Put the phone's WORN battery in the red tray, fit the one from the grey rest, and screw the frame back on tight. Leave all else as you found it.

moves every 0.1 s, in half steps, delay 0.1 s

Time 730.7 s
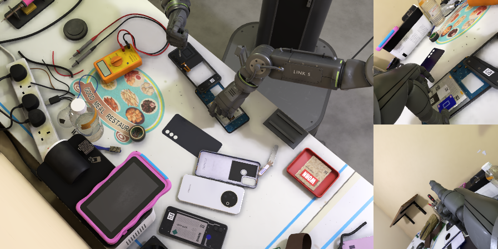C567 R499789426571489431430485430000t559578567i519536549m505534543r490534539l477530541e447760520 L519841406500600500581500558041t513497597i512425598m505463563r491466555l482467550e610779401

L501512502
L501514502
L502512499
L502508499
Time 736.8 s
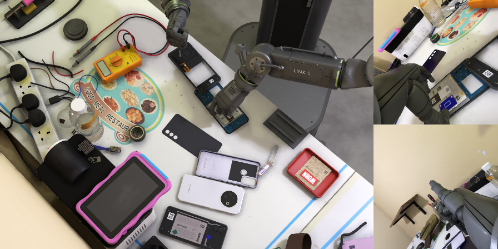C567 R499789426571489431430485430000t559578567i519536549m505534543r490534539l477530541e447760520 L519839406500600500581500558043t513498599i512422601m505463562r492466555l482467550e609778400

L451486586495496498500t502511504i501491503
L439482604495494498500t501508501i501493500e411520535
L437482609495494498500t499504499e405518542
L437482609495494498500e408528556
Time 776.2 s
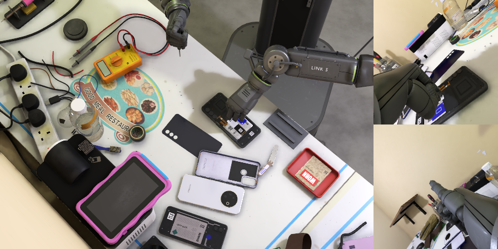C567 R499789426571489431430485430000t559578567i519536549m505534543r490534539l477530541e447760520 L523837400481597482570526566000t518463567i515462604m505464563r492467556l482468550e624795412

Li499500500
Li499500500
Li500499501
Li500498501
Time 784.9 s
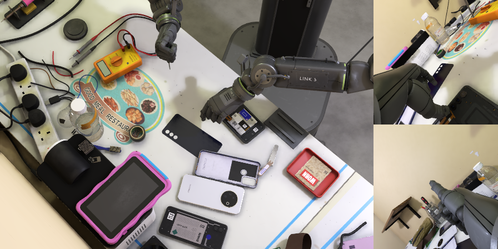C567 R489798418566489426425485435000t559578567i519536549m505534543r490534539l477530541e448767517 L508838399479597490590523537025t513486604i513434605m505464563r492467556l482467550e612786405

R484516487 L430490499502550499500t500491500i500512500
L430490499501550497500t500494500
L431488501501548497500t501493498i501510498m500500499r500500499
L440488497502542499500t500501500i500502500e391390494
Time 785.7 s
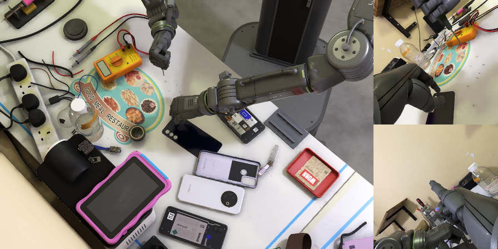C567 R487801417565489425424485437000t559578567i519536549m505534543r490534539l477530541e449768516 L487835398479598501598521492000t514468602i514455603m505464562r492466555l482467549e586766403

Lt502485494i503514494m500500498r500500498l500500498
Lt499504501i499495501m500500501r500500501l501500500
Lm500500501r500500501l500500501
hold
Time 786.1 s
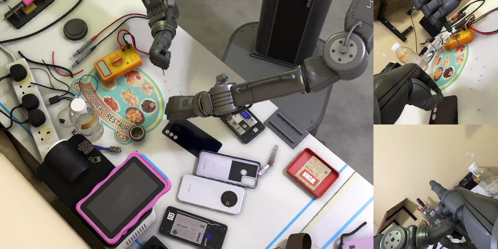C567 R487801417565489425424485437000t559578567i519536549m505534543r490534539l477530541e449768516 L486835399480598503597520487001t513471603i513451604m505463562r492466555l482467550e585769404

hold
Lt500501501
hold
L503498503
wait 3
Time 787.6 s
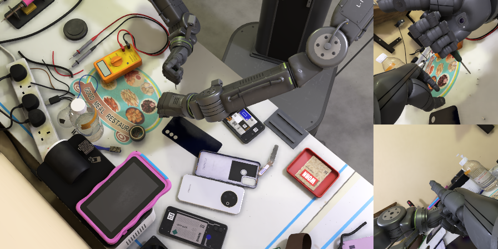C567 R494813410551488415414485451000t559578567i519536549m505534543r490534539l477530541e457786510 L481836402481598507592521468006t512474605i513448605m505463562r492466556l482467550e576775413

hold
R501502502
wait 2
R504500500
R504502500
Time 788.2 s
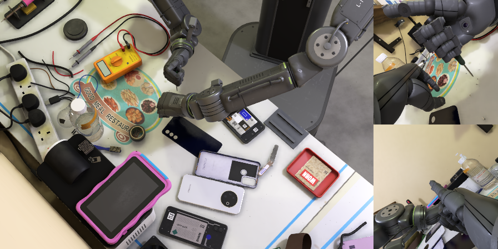C567 R494814410551489415414485451000t559578567i519536549m505534543r490534539l477530541e458786510 L481836402481598507592521468006t512474605i513448605m505463562r492466556l482467550e576775413

R506504500
R507504501
hold
R505502502
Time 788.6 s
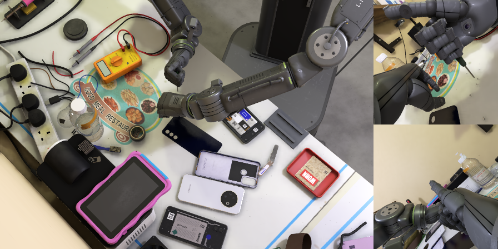C567 R494815410551489415414485451000t559578567i519536549m505534543r490534539l477530541e458787510 L481836402481598507592521468006t512474605i513448605m505463562r492466556l482467550e576775413

R505500502
hold
R504498500
hold
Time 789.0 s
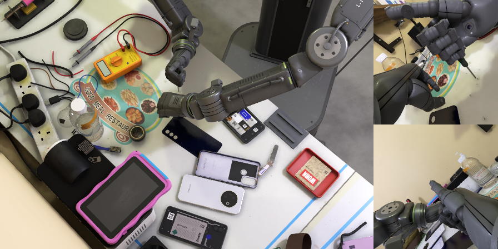C567 R495815410551489415414485451000t559578567i519536549m505534543r490534539l477530541e458787510 L481836402481598507592521468006t512474605i513448605m505463562r492466556l482467550e576775413

R503496501
R503492501
R503488501
R503486501
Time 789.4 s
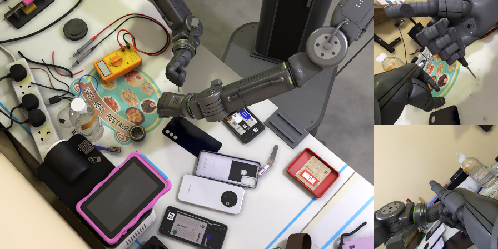C567 R495814410551489415414485451000t559578567i519536549m505534543r490534539l477530541e458787510 L481836402481598507592521468006t512474605i513448605m505463562r492466556l482467550e576775413

R503484501
R503482501
hold
hold
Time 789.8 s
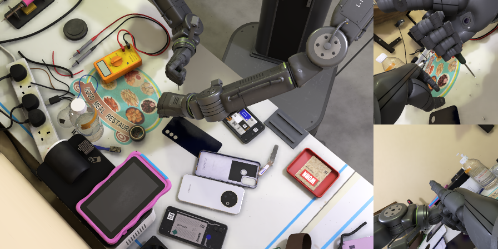C567 R495812410551489414414485451000t559578567i519536549m505534543r490534539l477530541e457786511 L481836402481598507592521468006t512474605i513448605m505463562r492466556l482467550e576775413

hold
hold
hold
hold
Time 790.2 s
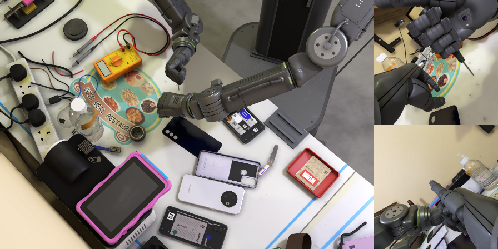C567 R495812410551489415414485451000t559578567i519536549m505534543r490534539l477530541e457786511 L481836402481598507592521468006t512474605i513448605m505463562r492466556l482467550e576775413

R512490502 L535498501
R523484503500496500500 L568498502
R542482506500480500500 L594498502
R557486511500460500500 L601496503
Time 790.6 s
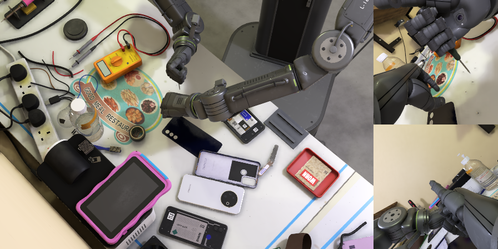C567 R497810410552489415415485450000t559578567i519536549m505534543r490534539l477530541e457786511 L487837402481598507592520468006t512474605i513448605m505463562r492466556l482467550e587775406

R566492518500440500500e477466486 L599496504
R568496523500428500500 L597498505
R569500525501420502500 L597498503
R570500527501418502500 L594498502
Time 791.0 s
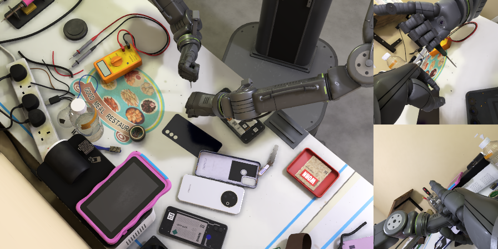C567 R509809413577488438437485424000t559578567i519536549m505534543r490533539l477530541e453780508 L504836402480598506592521468006t512474605i513448605m505463562r492466556l482467550e604774399

R566502529501418502500 L568498502
R564502529501418502500
R558502530501416502500
R556502531502416504500
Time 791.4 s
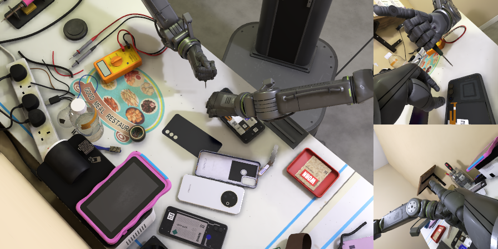C567 R521809419597488480479485403000t559578567i519536549m505534543r490533539l477530541e451777499 L514836402480598507592521468006t512474605i513448605m505463562r492466556l482467550e613773398

R554500530502416504500
R550500527502420504500
R541506520501442502500
R529512512501468502500
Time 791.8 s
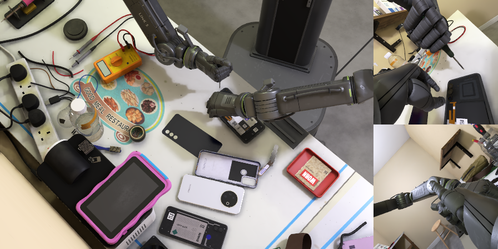C567 R530809425596488527525485404000t559578567i519536549m505534543r490533539l477530541e453775484 L514836402481598507592521468006t512474605i513448605m505463562r492466556l482467550e613773398

R516512506 L503498503
R508510503
hold
R503504501
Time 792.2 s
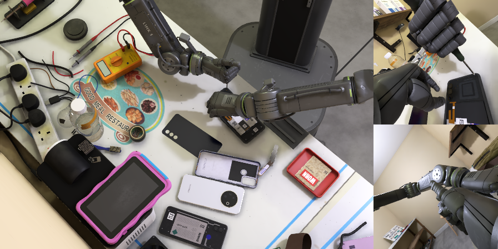C567 R532811427593489535533486407000t559578567i519536549m505534543r490533539l477530541e454776482 L514836403481598507592521468006t512474605i513448605m505463562r492466556l482467550e613773398

hold
hold
hold
hold
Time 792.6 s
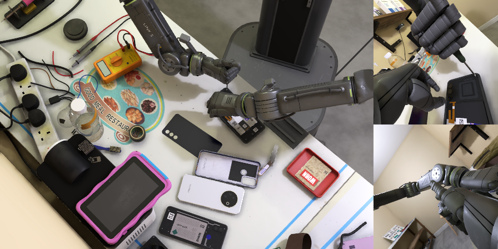C567 R532812427593489535533486407000t559578567i519536549m505534543r490533539l477530541e454776482 L514836403481598507592521468006t512474605i513448605m505463562r492466556l482467550e613773398

hold
hold
hold
hold
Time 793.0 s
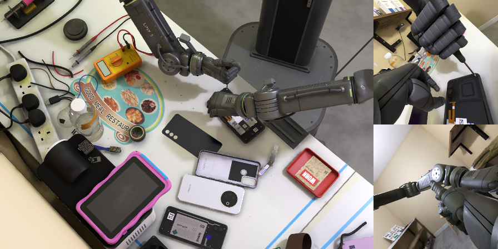C567 R532812427593489535533486407000t559578567i519536549m505534543r490533539l477530541e454776482 L514836403481598507592521468006t512474605i513448605m505463562r492466556l482467550e613773398

hold
hold
hold
R500498500498500501500
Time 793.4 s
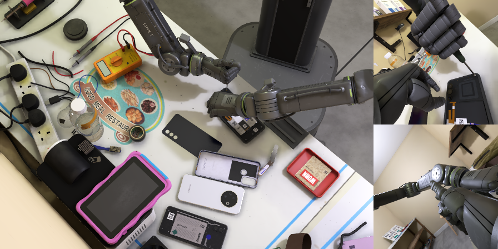C567 R532812427593489535533486407000t559578567i519536549m505534543r490533539l477530541e454776482 L514836403481598507592521468006t512474605i513448605m505463562r492466556l482467550e613773398

R500500500
hold
hold
hold
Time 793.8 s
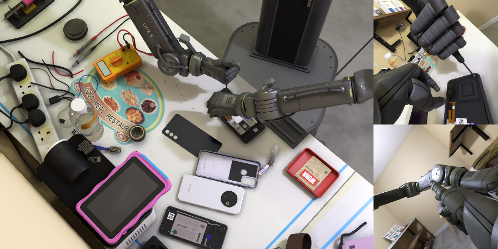C567 R532812426593489535533485407000t559578567i519536549m505534543r490533539l477530541e454776482 L514836403481598507592521468006t512474605i513448605m505463562r492466556l482467550e613773398

R503500503
hold
hold
hold
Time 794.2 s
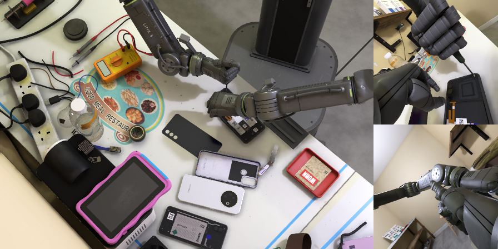C567 R532812426593489535533485407000t559578567i519536549m505534543r490533539l477530541e454777482 L514836403481598507592521468006t512474605i513448605m505463562r492466556l482467550e613773398

hold
R502500504
hold
hold
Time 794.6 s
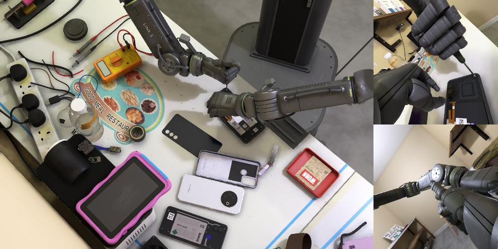C567 R532812427593489535533485407000t559578567i519536549m505534543r490533539l477530541e454777482 L514836403481598507592521468006t512474605i513448605m505463562r492466556l482467550e613773398

R501500502
hold
R503500501
hold
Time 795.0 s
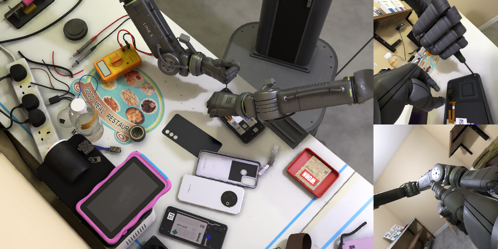C567 R532812427593489535533485407000t559578567i519536549m505534543r490533539l477530541e454777482 L514836403481598507592521468006t512474605i513448605m505463562r492466556l482467550e613773398

hold
hold
hold
hold
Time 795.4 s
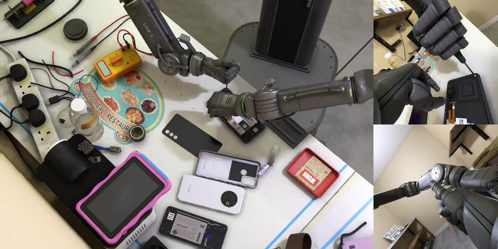C567 R532812427593489535533485407000t559578567i519536549m505534543r490533539l477530541e454777482 L514836403481598507592521468006t512474605i513448605m505463562r492466556l482467550e613773398

hold
R502496499
hold
R503498501
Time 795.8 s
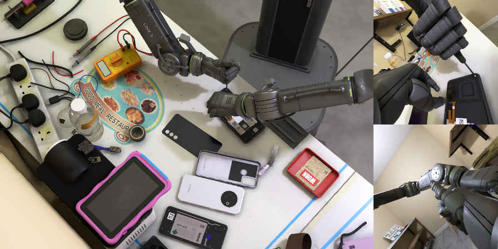C567 R532812427593489535533485407000t559578567i519536549m505534543r490533539l477530541e454777482 L514836403481598507592521468006t512474605i513448605m505463562r492466556l482467550e613773398

R501500502
hold
hold
hold
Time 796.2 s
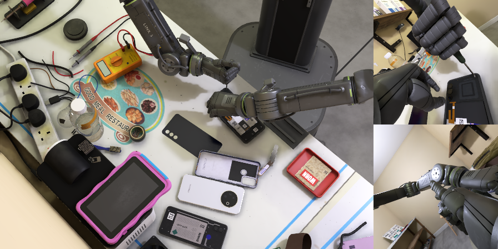C567 R532812427593489535533485407000t559578567i519536549m505534543r490533539l477530541e454777482 L514836403481598507592521468006t512474605i513448605m505463562r492466556l482467550e613773398

hold
hold
hold
hold
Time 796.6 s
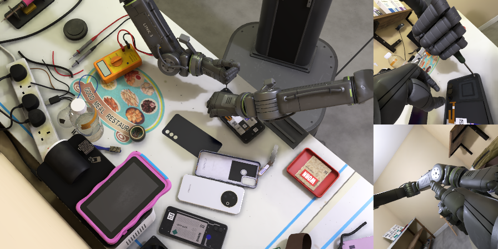C567 R532812427593489535533485407000t559578567i519536549m505534543r490533539l477530541e454777482 L514836403481598507592521468006t512474605i513448605m505463562r492466556l482467550e613773398

R503500501
hold
R503502501
R503502501
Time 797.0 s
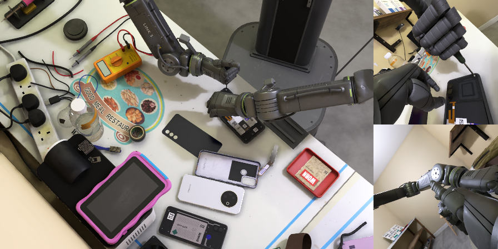C567 R532812427593489535533485407000t559578567i519536549m505534543r490533539l477530541e454777482 L514836403481598507592521468006t512474605i513448605m505463562r492466556l482467550e613773398

R503502501
R503502501e501498493
Re501498493
R501502502
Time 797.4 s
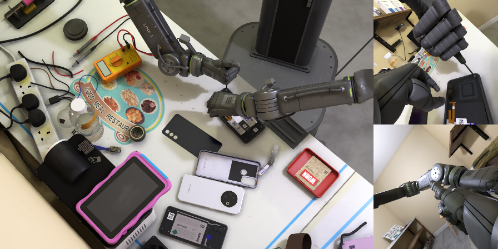C567 R532813427593490535534485407000t559578567i519536549m505534543r490533539l477530541e454776481 L514836403481598507592521468006t512474605i513448605m505463562r492466556l482467550e613773398

hold
hold
hold
R503500501
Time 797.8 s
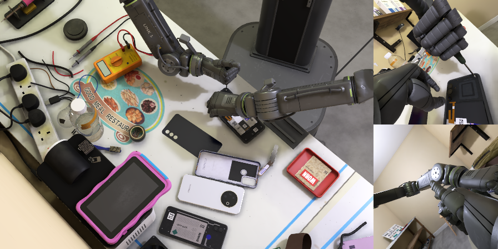C567 R532813427593490535534485407000t559578567i519536549m505534543r490533539l477530541e454776481 L514836403481598507592521468006t512474605i513448605m505463562r492466556l482467550e613773398

R503498501
hold
R503496501
hold
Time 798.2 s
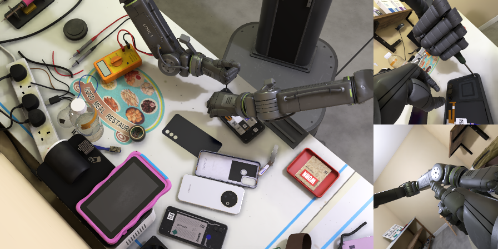C567 R532813427593490535534485407000t559578567i519536549m505534543r490533539l477530541e454776481 L514836403481598507592521468006t512474605i513448605m505463562r492466556l482467550e613773398

hold
hold
R503500501
R503502501
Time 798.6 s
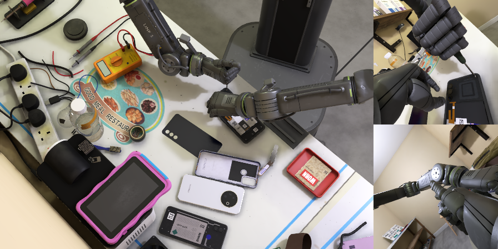C567 R532812427593489535533485407000t559578567i519536549m505534543r490533539l477530541e454776481 L514836403481598507592521468006t512474605i513448605m505463562r492466556l482467550e613773398

hold
R503502501
R503502501
hold
hold
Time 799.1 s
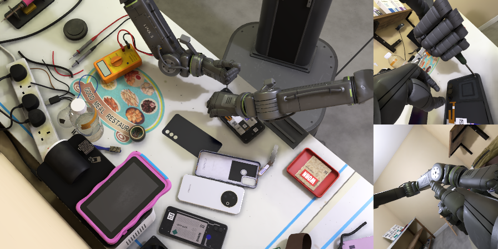C567 R532813427593489535534485407000t559578567i519536549m505534543r490533539l477530541e455777481 L514836403481598507592521468006t512474605i513448605m505463562r492466556l482467550e613773398

R501498502
R501496502
hold
R501494502
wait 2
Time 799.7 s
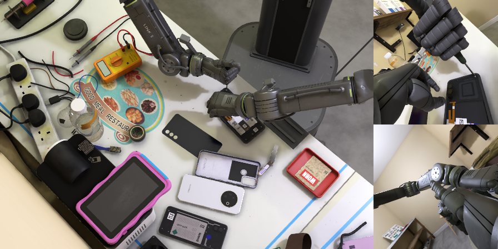C567 R532812427593489535533485407000t559578567i519536549m505534543r490533539l477530541e454776481 L514836403481598507592521468006t512474605i513448605m505463562r492466556l482467550e613773398

R501500502
hold
R501502502
R503502501
R503502501
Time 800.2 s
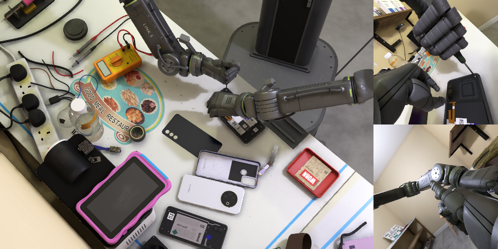C567 R532813427593489535533485407000t559578567i519536549m505534543r490533539l477530541e454776481 L514836403481598507592521468006t512474605i513448605m505463562r492466556l482467550e613773398

R503502501
hold
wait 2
R501496502
R501494502
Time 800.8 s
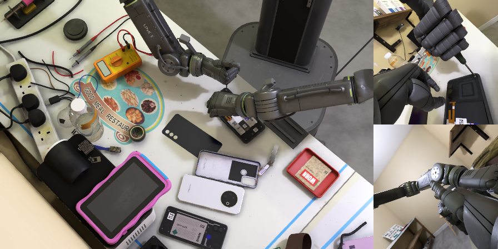C567 R532813427593490535534485407000t559578567i519536549m505534543r490533539l477530541e454776481 L514836403481598507592521468006t512474605i513448605m505463562r492466556l482467550e613773398

R503492501
R503494501
hold
hold
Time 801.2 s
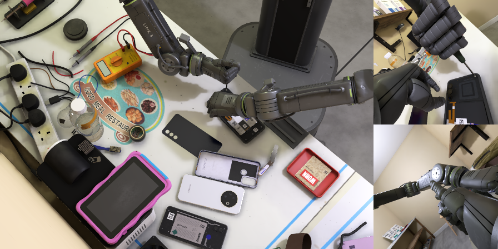C567 R532812427593489535533485407000t559578567i519536549m505534543r490533539l477530541e454776481 L514836403481598507592521468006t512474605i513448605m505463562r492466556l482467550e613773398

R501502502
R501504502
R501506502
R503506501
R503504501
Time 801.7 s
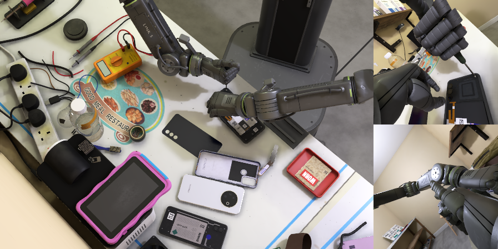C567 R532813427593489535533485407000t559578567i519536549m505534543r490533539l477530541e455776481 L514836403481598507592521468006t512474605i513448605m505463562r492466556l482467550e613773398

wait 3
R502500499
R502502499
R500504500500502500500
R501506497500510500500
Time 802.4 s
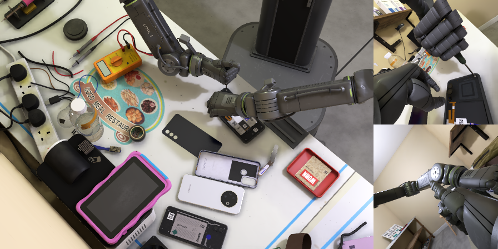C567 R532813427593490535534485407000t559578567i519536549m505534543r490533539l477530541e454776481 L514836403481598507592521468006t512474605i513448605m505463562r492466556l482467550e613773398

R504504494500520500500
R505504491501530497500
R504504490501538497500
R505504487501544497500
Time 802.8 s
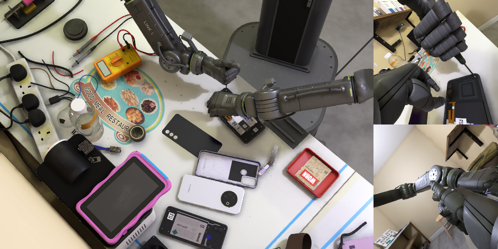C567 R533813425597490524522485404000t559578567i519536549m505534543r490533539l477530541e454778486 L514836403481598507592521468006t512474605i513448605m505463562r492466556l482467550e613773398

R505504485499546498500
R505504485499548498500
R503504486501548497500
R503500486501548497500
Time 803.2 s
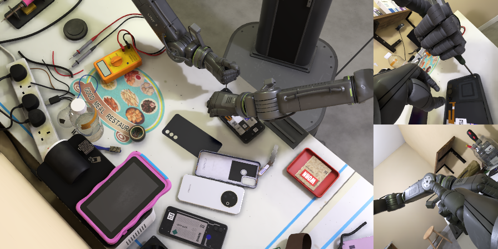C567 R533814421599490497495484401000t559578567i519536549m505534543r490533539l477530541e455783495 L514836403481598507592521468006t512474605i513448605m505463562r492466556l482467550e613773398

R501500487501546497500
R501500487499546498500
R499502487500548500500e533544547
R498502486502550499500
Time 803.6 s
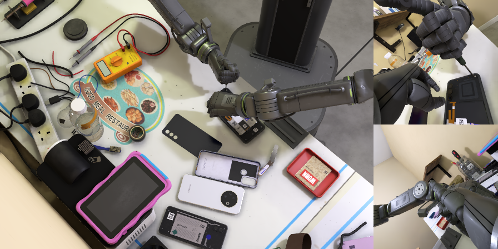C567 R533813418595490470469484406000t559578567i519536549m505534543r490533539l477530541e459790503 L514836403481598507592521468006t512474605i513448605m505463562r492466556l482467550e613773398

R498500486502552499500
R496500484501554497500
R494500485499558498500
R491500484500560500500
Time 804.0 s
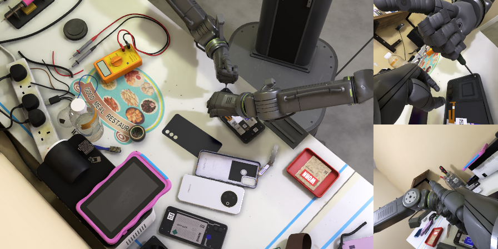C567 R532813414582489443442485420000t559578567i519536549m505534543r490533539l477530541e469799512 L514836403481598507592521468006t512474605i513448605m505463562r492466556l482467550e613773398

R489502485500564500500
R488502486502566499500e593556524
R486502486502566499500
R484502487502566499500
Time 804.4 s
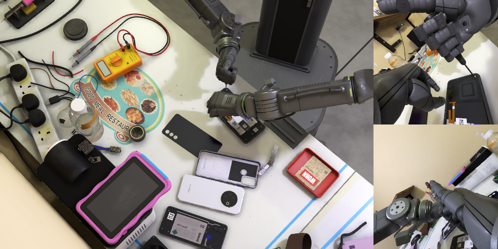C567 R529813411556490418417484446000t559578567i519536549m505534543r490533539l477530541e484808517 L514836403481598507592521468006t512474605i513448605m505463562r492466556l482467550e613773398

R483502490499566498500
R482500493499566498500
R481500495499566498500
R481500495499566498500e623530483
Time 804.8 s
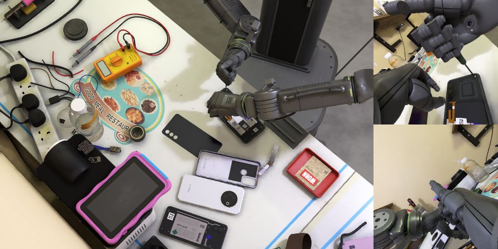C567 R525814408521490403403485480000t559578567i519536549m505534543r490533539l477530541e501815516 L514836403481598507592521468006t512474605i513448605m505463562r492466556l482467550e613773398

R481500497500566500500e625522478
R482500499500562500500e621514473
R483500501499556498500e613506470
R486500504499548498500
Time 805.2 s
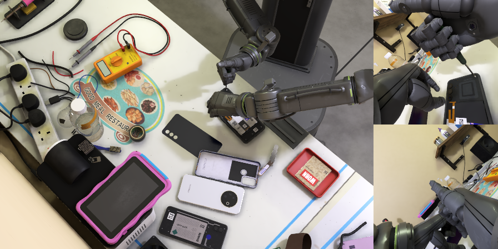C567 R520814407484490402403484517000t559578567i519536549m505534543r490533539l477530541e521818512 L514836403481598507592521468006t512474605i513448605m505463562r492466556l482467550e613773398

R489500505499538498500e556500468
R493496503497524499500e525500472
R496492500497512499500
R497488499
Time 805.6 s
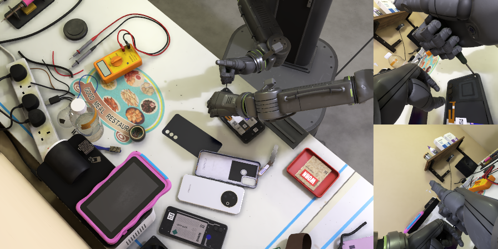C567 R517814408465490407408485536000t559578567i519536549m505534543r490533539l477530541e528818508 L514836403481598507592521468006t512474605i513448605m505463562r492466556l482467550e613773398

R500486500
R501488502
hold
hold
